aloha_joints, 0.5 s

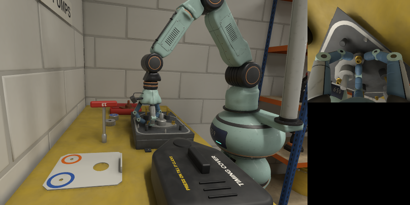R joints -8 26 114 -2 34 92, 434 61 922, 0 0 -100, 12 -99 0, 29, tips 0 -22 133, 19 11 133, -19 11 133. Torso joints 296. Base. Camera 547 748 1161, -18 -96 -21, -98 17 5
[-0.135, 0.454, 1.985, -0.026, 0.590, 1.606, 0.20, 0.000, -0.022, 0.133, 0.019, 0.011, 0.133, -0.019, 0.011, 0.133, 0.296, 0.000, 0.000, 0.000]

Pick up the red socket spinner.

[-0.137, 0.315, 1.948, -0.020, 0.765, 1.038, 0.41, 0.000, -0.036, 0.138, 0.032, 0.018, 0.138, -0.032, 0.018, 0.138, 0.296, 0.000, 0.000, 0.000]
